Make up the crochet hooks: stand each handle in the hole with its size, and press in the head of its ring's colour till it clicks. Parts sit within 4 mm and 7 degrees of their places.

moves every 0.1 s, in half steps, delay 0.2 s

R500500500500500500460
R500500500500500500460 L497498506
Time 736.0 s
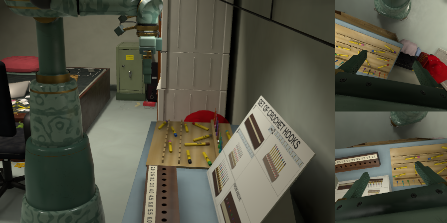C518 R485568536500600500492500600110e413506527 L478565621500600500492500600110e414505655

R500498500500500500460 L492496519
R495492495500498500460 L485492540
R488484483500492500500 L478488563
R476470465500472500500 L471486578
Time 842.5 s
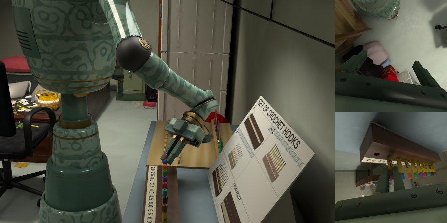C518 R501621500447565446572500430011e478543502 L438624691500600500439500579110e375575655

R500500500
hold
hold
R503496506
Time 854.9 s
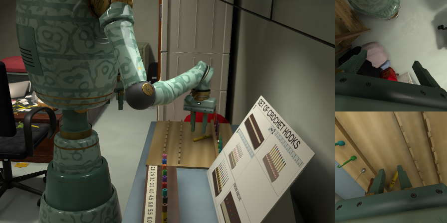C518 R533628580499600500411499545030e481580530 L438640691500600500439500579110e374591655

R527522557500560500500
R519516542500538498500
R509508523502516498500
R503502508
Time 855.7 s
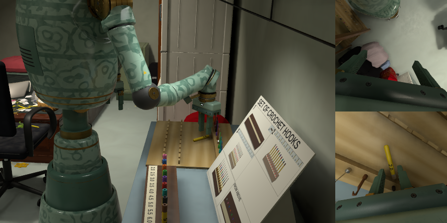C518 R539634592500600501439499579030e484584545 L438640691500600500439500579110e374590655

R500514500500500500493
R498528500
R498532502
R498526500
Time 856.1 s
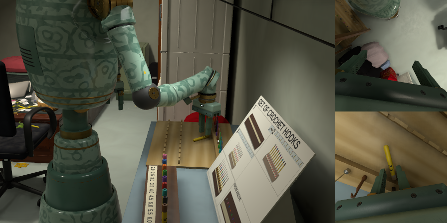C518 R539636592500600501439499579023e484584545 L438640691500600500439500579110e374590655

R500514500
hold
R500500500
R500500498500500500477
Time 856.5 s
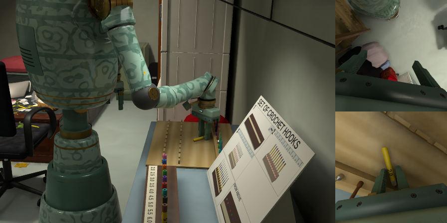C518 R539640593500600501439499579023e484584545 L438640691500600500439500579110e374590655

hold
hold
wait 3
R497496492500496500500
R494492483500490500500
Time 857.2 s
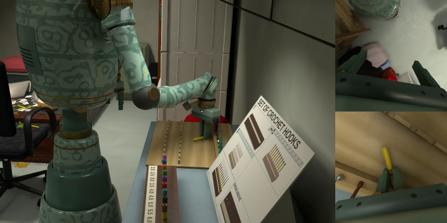C518 R539640592500600501439499579010e484584545 L438640691500600500439500579110e375590655

R488484465500470500500
R482478450500448500500
R481476442500434500500
R479478442500428500500
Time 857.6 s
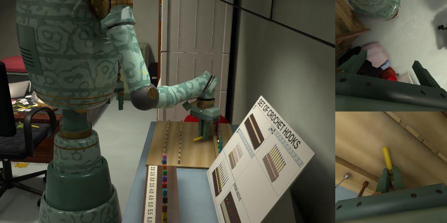C518 R537637586500600501424500565010e483582537 L438640691500600500439500579110e375590655

R479480444500428500500e494470432
R479482444500432500500e490470437
R482492448500450502500e486474447
R484502456500470502500
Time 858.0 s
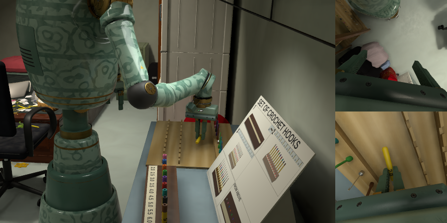C518 R532633574500600501402500519010e481576522 L438640691500600500439500579110e375591655

R491508473500488500500
R497510488
hold
R500502500
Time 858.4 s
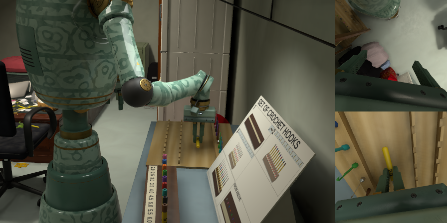C518 R530634568500600501400500506010e479573517 L438640691500600500439500579110e375591655

R500500500
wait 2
R500502500
R500506500
R500512500
R500516500
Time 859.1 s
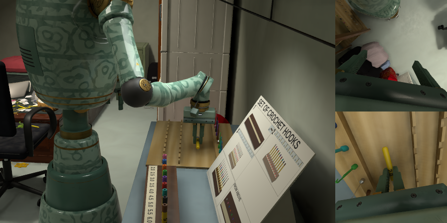C518 R530635568500600501400500506010e478573517 L438640691500600500439500579110e375591655

R498518500
R498518500
R500512500
R500508500
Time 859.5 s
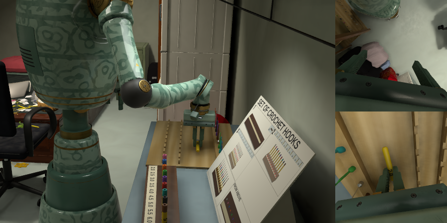C518 R530638568500600501400500506010e478575518 L438640691500600500439500579110e375591655

hold
hold
hold
R500500500500500500510
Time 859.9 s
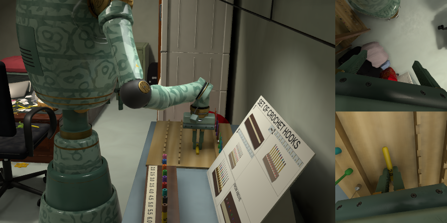C518 R530640568500600501400500506010e478575519 L438640691500600500439500579110e375591655

R500500500500500500508
hold
hold
R500494500
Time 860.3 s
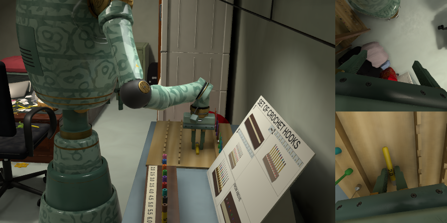C518 R530640568500600501400500506018e478575519 L438640691500600500439500579110e375591655

R500484500
R498476500490498501500
R498472502474498503500
R501474506460500503512e544510545
R501480506448500502500e549518569
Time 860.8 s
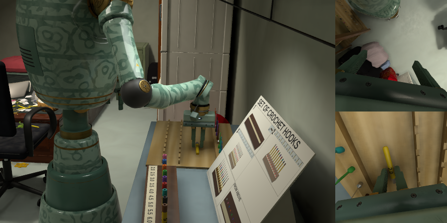C518 R530637568499600496400499505018e481574520 L438640691500600500439500579110e375591655

R501488506450500502500e545518569
R503492506462500501500e538508550
R502494504480500500500e525500527
R500496500492500501500
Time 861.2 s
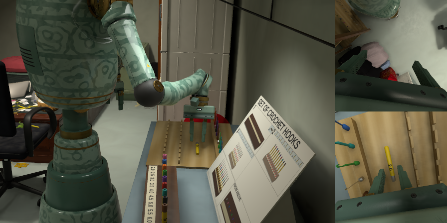C518 R530633569498594467400499506030e488577529 L438640691500600500439500579110e374591655

hold
hold
R500500500
R500508500500500500493
